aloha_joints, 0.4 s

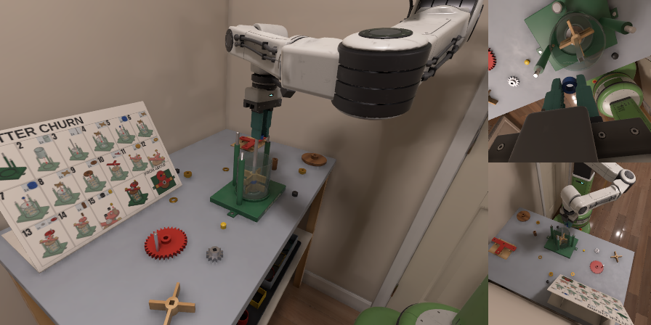R joints -86 77 91 120 -78 -96 -19, 649 157 236, -1 1 -100, -25 -97 0, 21. Torso joints 579. Base. Camera 359 724 472, 45 -76 -46, -84 -53 6
[-1.505, 1.352, 1.595, 2.092, -1.367, -1.667, -0.333, 0.22, 0.579, 0.000, 0.000, 0.000]

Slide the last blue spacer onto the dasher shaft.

[-1.377, 1.357, 1.561, 2.042, -1.385, -1.682, -0.406, 0.00, 0.579, 0.000, 0.000, 0.000]
